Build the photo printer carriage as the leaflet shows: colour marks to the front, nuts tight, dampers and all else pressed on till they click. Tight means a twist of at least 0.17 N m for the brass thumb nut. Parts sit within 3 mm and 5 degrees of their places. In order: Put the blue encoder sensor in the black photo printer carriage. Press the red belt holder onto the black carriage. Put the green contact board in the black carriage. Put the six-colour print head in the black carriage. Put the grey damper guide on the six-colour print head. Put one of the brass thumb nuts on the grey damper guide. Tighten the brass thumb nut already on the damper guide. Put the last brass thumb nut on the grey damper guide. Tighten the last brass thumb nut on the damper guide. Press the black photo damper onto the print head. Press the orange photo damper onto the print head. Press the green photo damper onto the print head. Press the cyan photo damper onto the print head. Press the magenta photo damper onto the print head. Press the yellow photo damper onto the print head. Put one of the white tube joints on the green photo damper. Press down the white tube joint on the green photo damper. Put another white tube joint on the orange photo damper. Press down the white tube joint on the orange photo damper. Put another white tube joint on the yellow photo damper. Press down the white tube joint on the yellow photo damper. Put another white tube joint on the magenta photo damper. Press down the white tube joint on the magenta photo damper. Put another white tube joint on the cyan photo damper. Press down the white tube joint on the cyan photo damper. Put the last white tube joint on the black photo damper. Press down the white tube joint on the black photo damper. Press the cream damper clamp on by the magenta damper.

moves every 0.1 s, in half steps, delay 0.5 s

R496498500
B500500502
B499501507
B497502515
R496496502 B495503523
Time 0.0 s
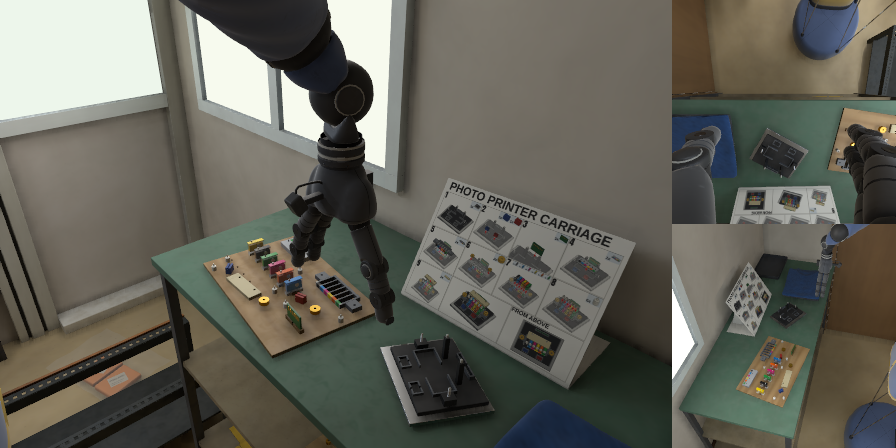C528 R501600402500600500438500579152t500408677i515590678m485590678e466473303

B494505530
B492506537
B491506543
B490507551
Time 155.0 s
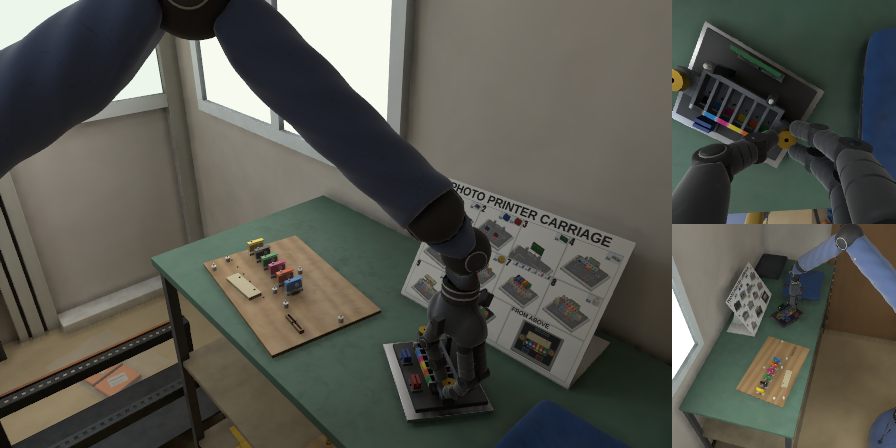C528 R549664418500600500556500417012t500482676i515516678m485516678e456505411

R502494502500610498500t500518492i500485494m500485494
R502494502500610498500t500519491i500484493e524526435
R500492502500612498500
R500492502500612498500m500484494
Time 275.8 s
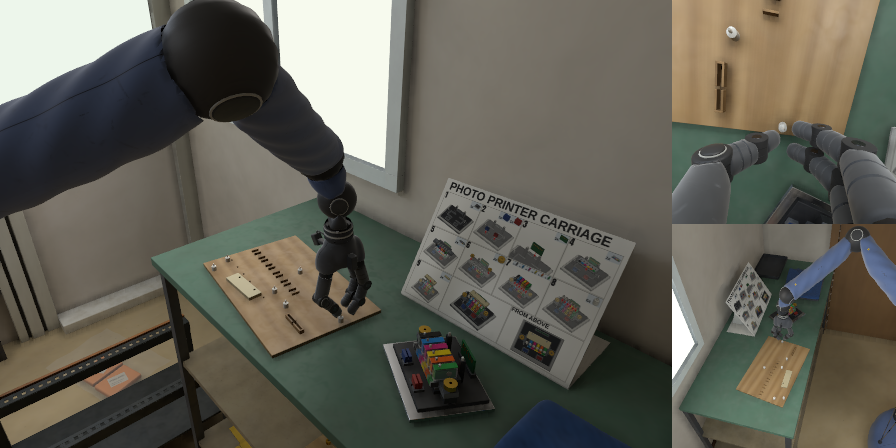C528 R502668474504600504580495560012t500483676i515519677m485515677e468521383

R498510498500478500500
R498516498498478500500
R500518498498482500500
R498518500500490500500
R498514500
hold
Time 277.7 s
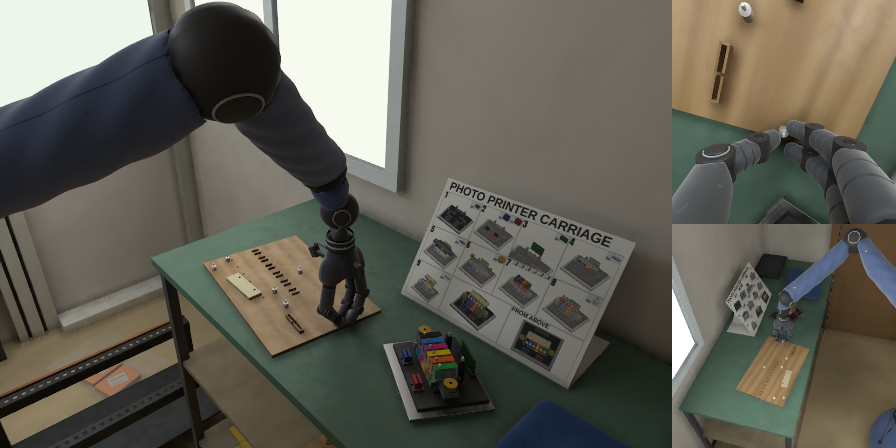C528 R502674474502600503569496573004t500485677i515512679m485510678e469523387

R500460498500496500500t500504499i500495498
R506442490500474500500
R515436480500452500500
R523440471500440500500
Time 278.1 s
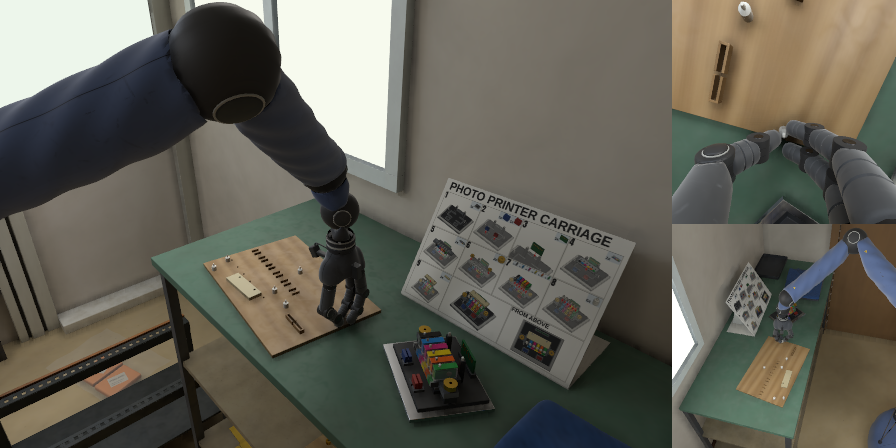C528 R503674474502600503569496573003t500485676i515512678m485509677e469523387

R531448465500438500500
R535458461500436500500
R537464459500436500500e478464511
R539466455500438500500e478466515
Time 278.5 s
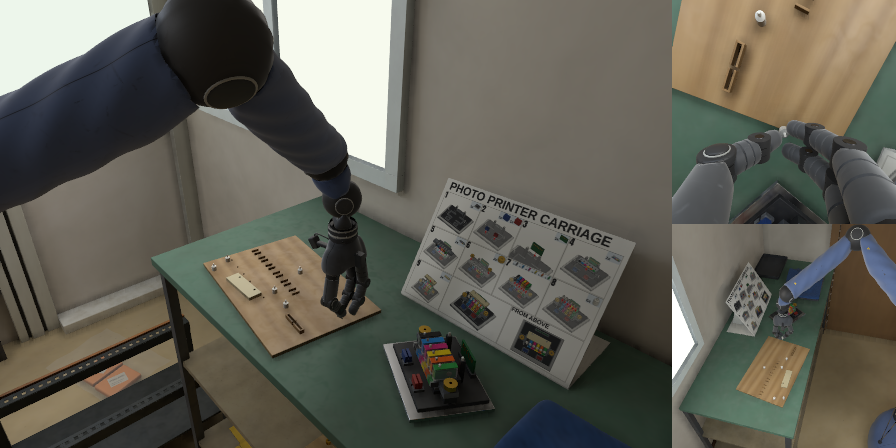C528 R504665473502600504558496581002t500486676i515512679m485508677e467518385

R539470453500438500500
R541474451500438500500
R543478451500436500500
R543482451500436500500
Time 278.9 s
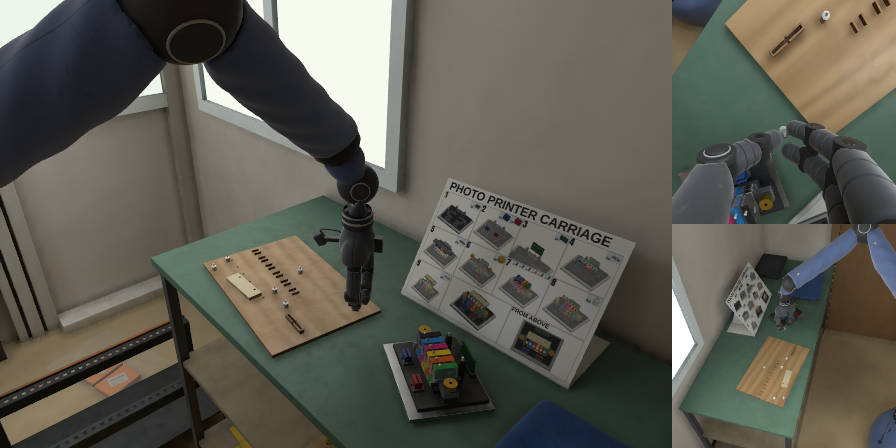C528 R511655465501600504514496599002t500486676i515512679m485508677e461507382

R543484451500438500500
R541486449500438500500
R541488449500438500500
R541492449500436498500
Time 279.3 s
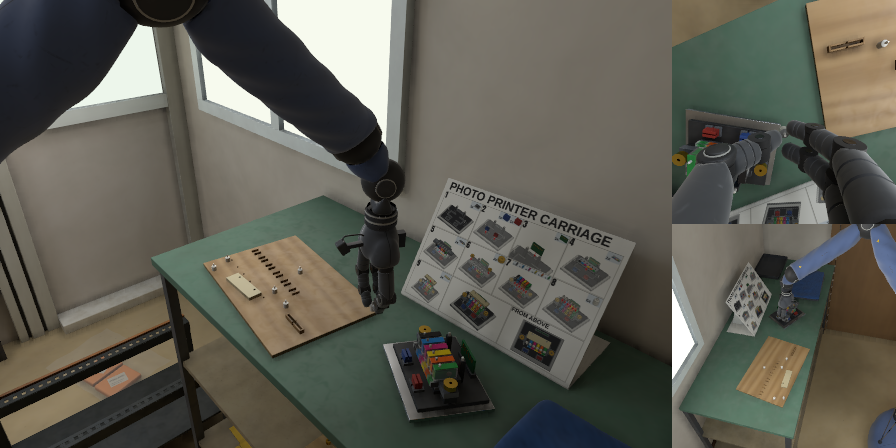C528 R520649455499600504466496594002t500486676i515512679m485508677e455498384

R543494449500436498500
R543500449500438500500
R543506451500438500500
R539514455500446498500
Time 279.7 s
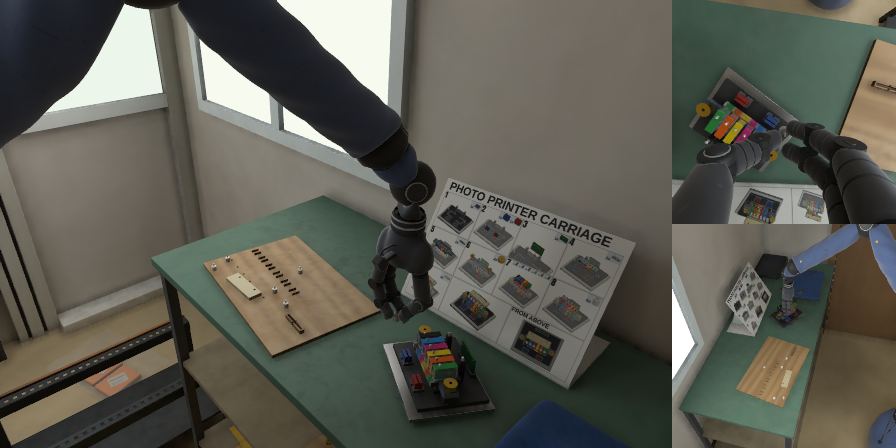C528 R530647444496600503427495568002t500486676i515512679m485508677e452494388

R531522461500456498500
R517530476500474498500
R504530492
R500518498
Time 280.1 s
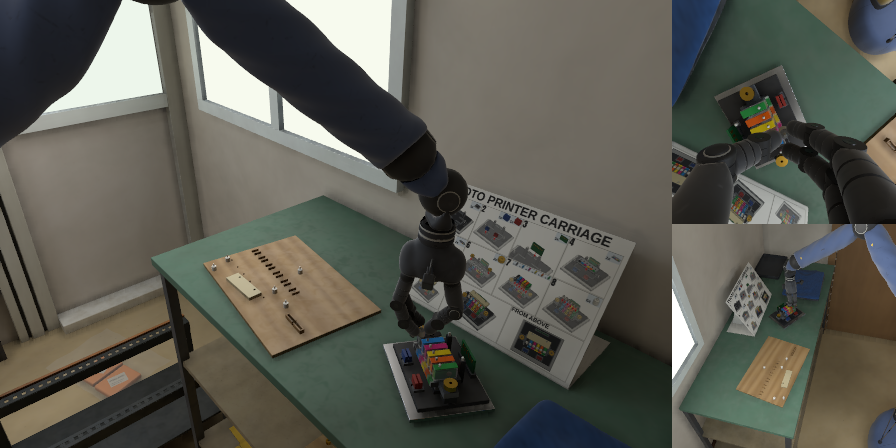C528 R540647432495600502404495526002t500486676i515512679m485508677e451494393

R498504500
hold
hold
R496496500500500500500
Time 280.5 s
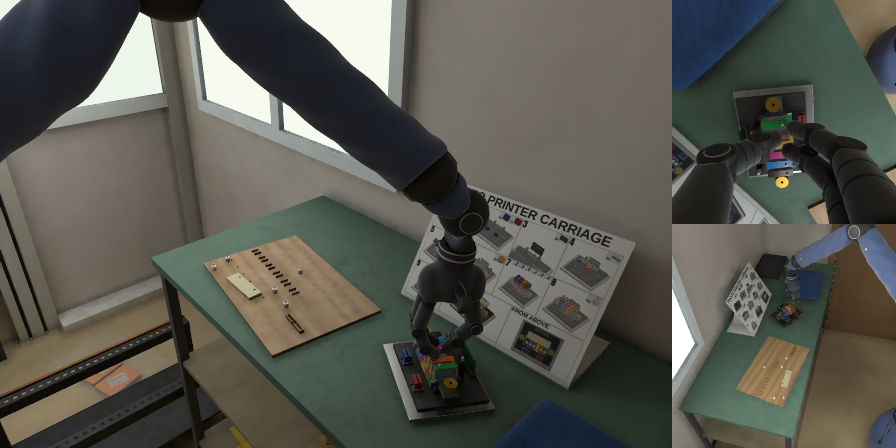C528 R546653426496600501400496499002t500486676i515512679m485508677e454498398

hold
R500500502498500504500t500503499i500493497
R502504504494500512500
R502508504494500512500
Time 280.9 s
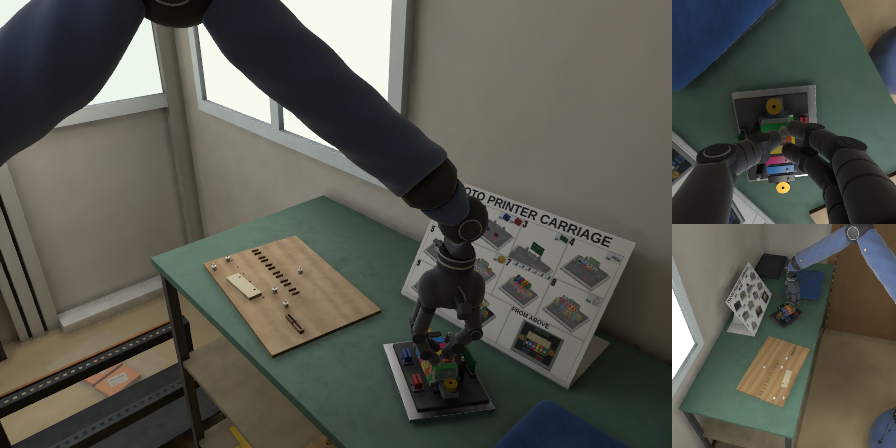C528 R546655426496600501400496499002t500486676i515512679m485508677e455500398

R500508502496500506500
R498504500
R496502498
R496504500
R496508500
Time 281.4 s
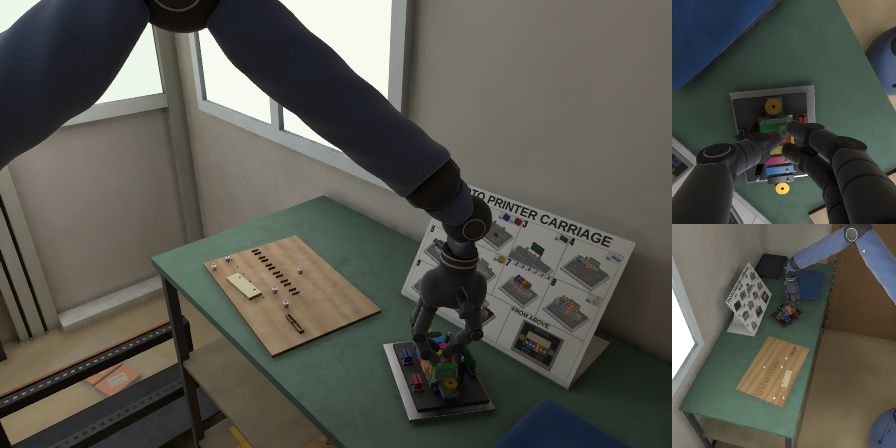C528 R546655426492600499400492499002t500486677i515512678m485508677e456502400

hold
hold
hold
Rt500502499i500497499
